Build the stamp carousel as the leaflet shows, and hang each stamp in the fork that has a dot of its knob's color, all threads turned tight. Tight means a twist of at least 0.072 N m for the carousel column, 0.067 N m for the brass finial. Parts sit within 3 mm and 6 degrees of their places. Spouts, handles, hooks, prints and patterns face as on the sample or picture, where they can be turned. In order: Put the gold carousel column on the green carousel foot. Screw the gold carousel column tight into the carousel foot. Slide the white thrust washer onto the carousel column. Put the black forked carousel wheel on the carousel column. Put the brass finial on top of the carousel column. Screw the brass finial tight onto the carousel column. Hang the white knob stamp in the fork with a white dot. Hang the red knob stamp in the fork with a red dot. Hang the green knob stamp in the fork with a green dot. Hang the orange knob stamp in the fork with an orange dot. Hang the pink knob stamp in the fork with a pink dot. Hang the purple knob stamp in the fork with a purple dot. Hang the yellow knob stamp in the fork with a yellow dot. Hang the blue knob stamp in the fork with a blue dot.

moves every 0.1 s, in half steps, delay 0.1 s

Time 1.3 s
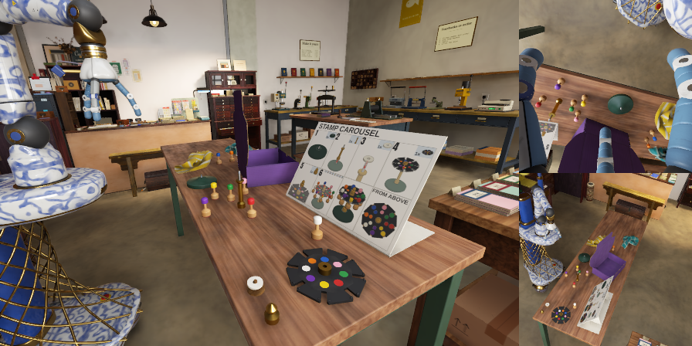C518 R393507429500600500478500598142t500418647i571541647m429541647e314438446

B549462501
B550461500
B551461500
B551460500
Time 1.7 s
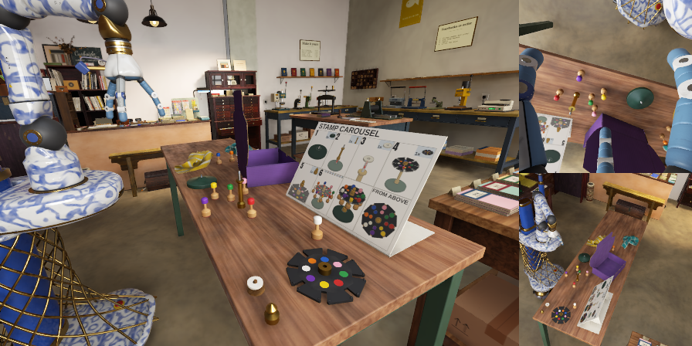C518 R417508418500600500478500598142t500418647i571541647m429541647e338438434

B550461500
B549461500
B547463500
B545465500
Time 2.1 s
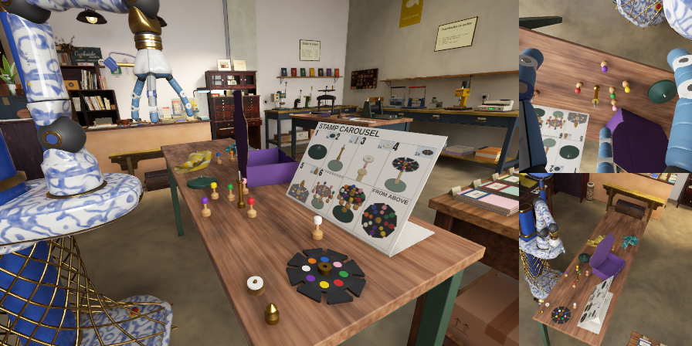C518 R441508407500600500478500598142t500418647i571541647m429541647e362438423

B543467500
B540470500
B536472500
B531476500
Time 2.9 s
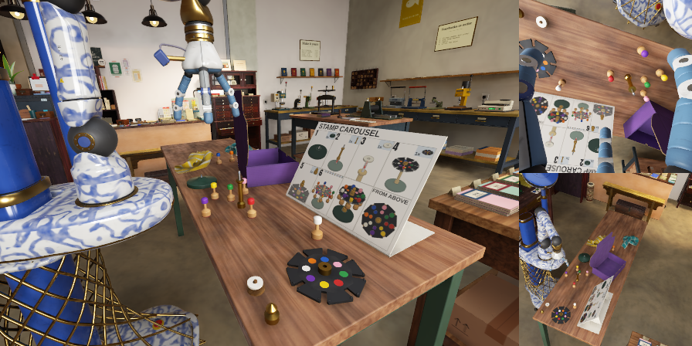C518 R471508393500600500478500598142t500418647i571541647m429541647e392438409

B506495500
hold
hold
hold
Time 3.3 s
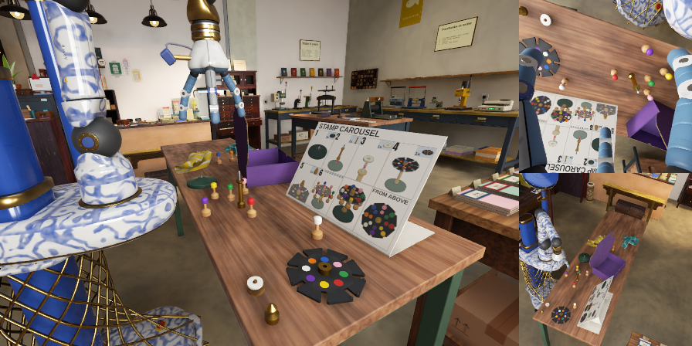C518 R473508392500600500478500598142t500418647i571541647m429541647e394438408

hold
R505508509500492500500t500503500i498499500m502499500
R512518519500484500500t500508500i493496500m507496500
R518526530500476500500t500512500i490494500m510494500
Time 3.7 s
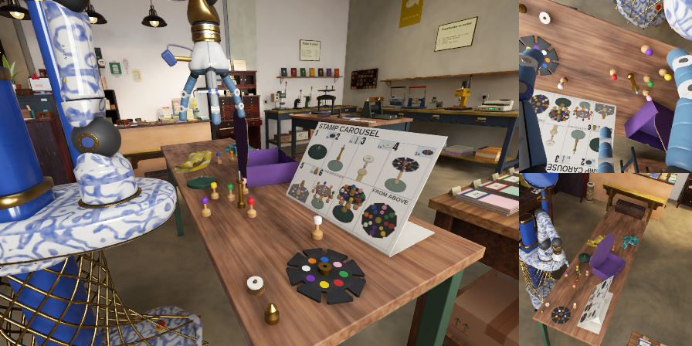C518 R474509394500600500473500596140t500422647i568539647m432539647e395438408

R520530535500472500500t500510500i491495500m509495500
R519534538500470500500t500508500i491495500m509495500
R519534538500470500500t500506500i491495500m509495500
R519534538502470499500t500505500i491495500m509495500
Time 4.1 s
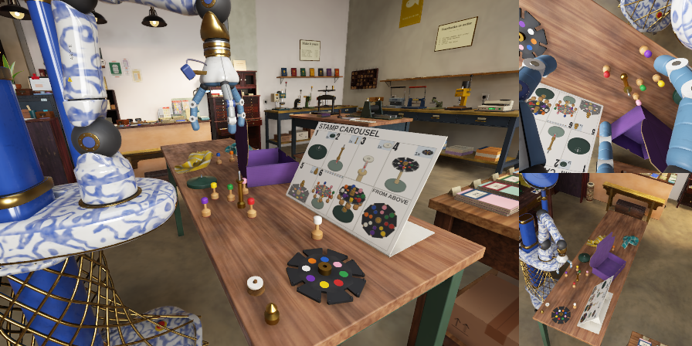C518 R478516401499600499453500588114t500434647i556532647m444532647e399439410

R518534540501470497500t500506500i491495500m509495500
R516534541499472498500t500507500i491495500m509495500
R513534540500472500500t500507500i491495500m509495500
R513534540500472500500t500508500i490494500m510494500
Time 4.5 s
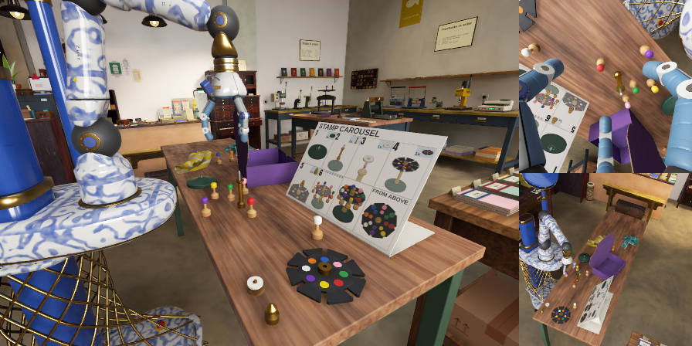C518 R481523410500600499436500577092t500442647i545526647m455526647e403439412

R509534541502474499500t500508500i490494500m510494500
R506532543502474499500t500508500i490494500m510494500
R501534542500474500500t500508500i489494500m511494500
R501534542500472500500t500510500i489494500m511494500
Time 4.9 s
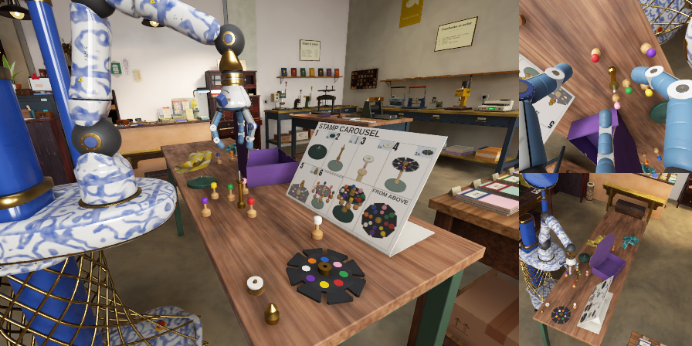C518 R483531418499600499422500563067t500452647i533519647m467519647e407440414

R499532543501470497500t500512499i494496499m506496499
R498532544502470499500t500512499i495497499m505497499
R496532545500468500500t500512500i496498500m504498500
R498534544500466500500t500503499i494497498m506497498
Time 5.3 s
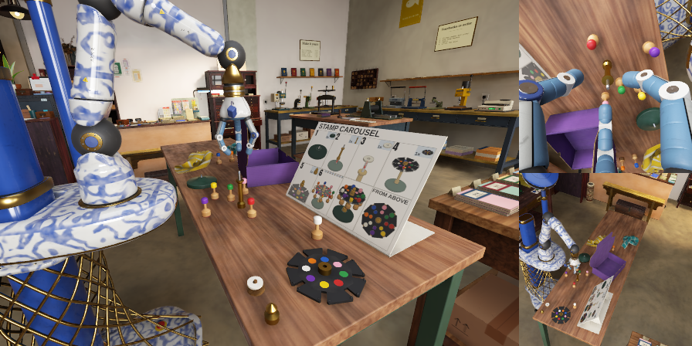C518 R483538428500600500410500544045t500467646i525515646m475515646e410441416

R495534543502466499500t500513496i480488492m520488492
R494534541502466499500t500504500i500500501m500500501
R495534538502468499500t500507499i494496498m506496498
R496534527500478500500t500498502i509506503m491506503
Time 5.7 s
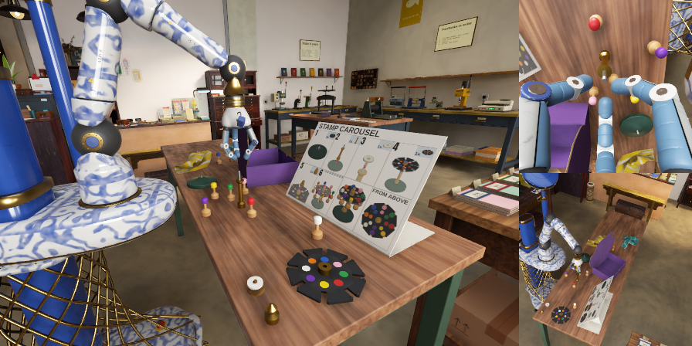C518 R482545436500600500402500521028t500475645i517510645m483510645e413442419

R497532514500490500500
R500520504i507504502m493504502
hold
hold
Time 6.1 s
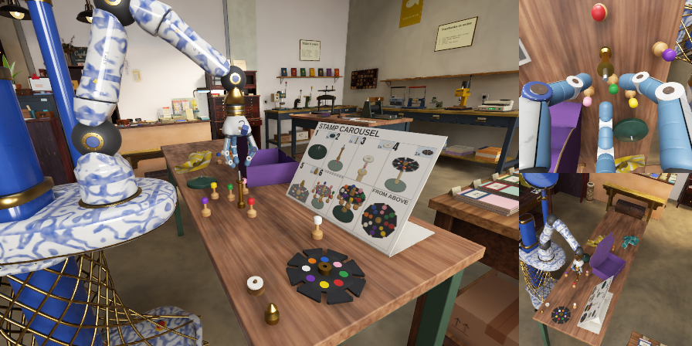C518 R481550438500600500401500516038t500473646i523514646m477514646e416443420

hold
hold
R500512500
R498524501
R498540501500498500500
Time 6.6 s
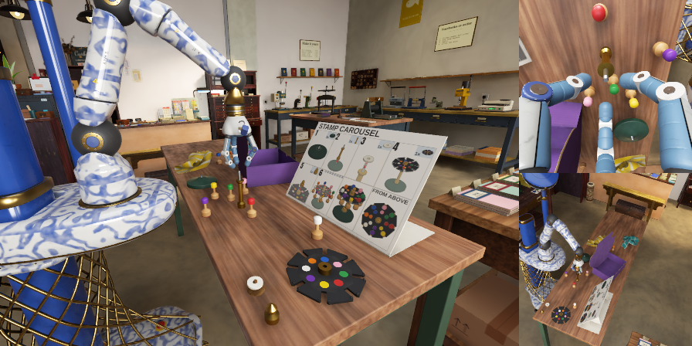C518 R481551438500600500401500516038t500473646i523514646m477514646e417443421

R499550498
R501556497
R500556500t500502500i499499500m502499500
R500550500t500504500i497498500m503498500
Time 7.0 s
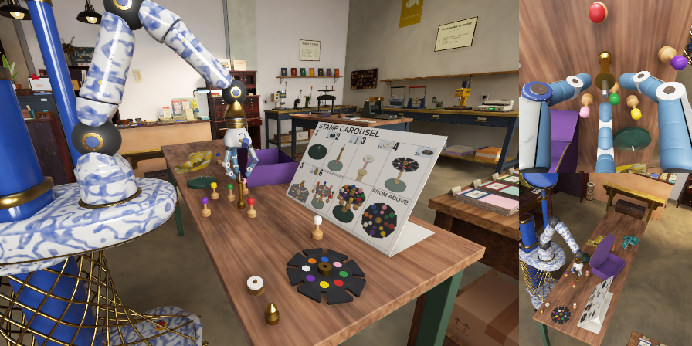C518 R481562438499600500401500515038t500473646i523514646m477514646e423446423

R500540500t500504500m503498500
R500532500t500504500i497498500m503498500
R498524501t500504500i497498500m503498500
R500514500t500504500i497498500m504498500
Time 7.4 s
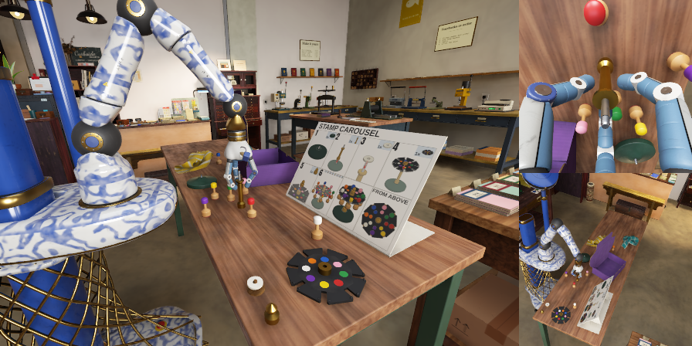C518 R481570438500600500401500515030t500478646i520512646m480512646e428448424

Ri496498500
Ri498499499m502499499
Rt500506498i492496497m508496497
Rt500504500i497498500m503498500
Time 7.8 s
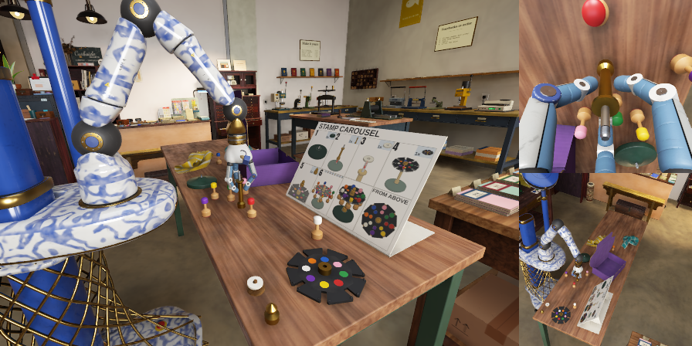C518 R481571438500600500401500515022t500482646i517509646m483510646e428448424

Ri498499501m502499501
Rt500497501i499500502m501499502
Ri497499501m502498501
Rt500501500i498499500m501499500
Rt500508497i493495495m508496495
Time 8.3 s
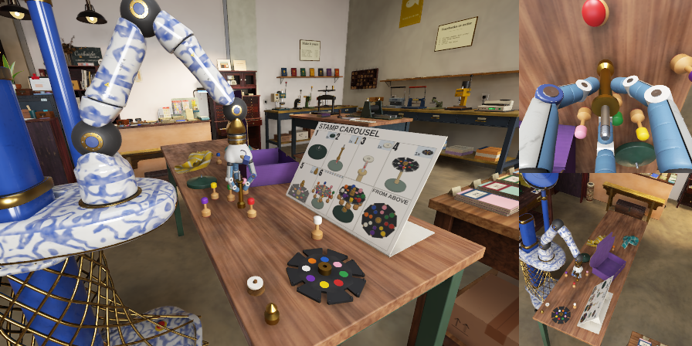C518 R481571438500600500401500515016t500482646i513508647m487507647e428448424

Rt500514494i485491490m515492490
Rt500517491i481489486m520489486
Ri482490488m518489488
Rt500515492
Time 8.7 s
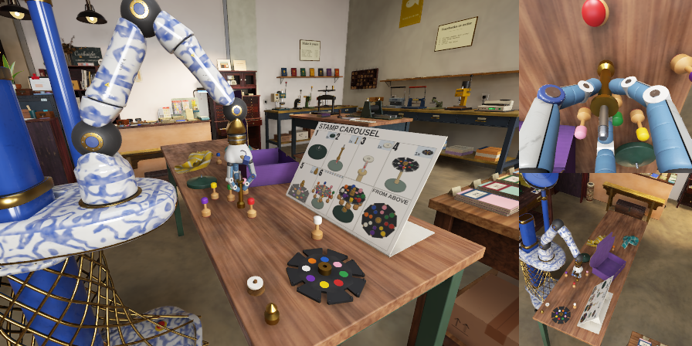C518 R481571438500600500401500515010t500486645i511507645m489507645e428448424

hold
hold
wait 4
R498480501
R495460504500498500500
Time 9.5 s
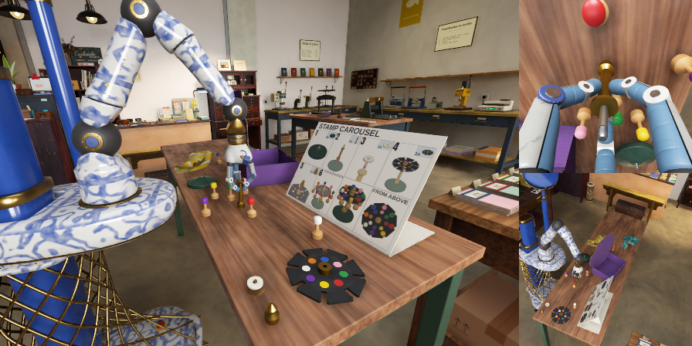C518 R481570438500600500401500515010t500486645i511507645m489506645e427448424

R485436512500490500500
R473420525500480500500
R456412547500468500500
R440418568500460500500
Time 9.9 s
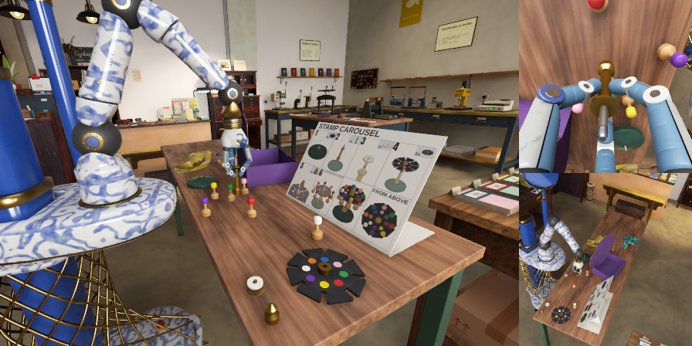C518 R476555444500600500400500502010t500486645i511507645m489506645e415443421

R429440583500458500500
R423464594501460502500
R421488601501462502500
R421506606501462502500
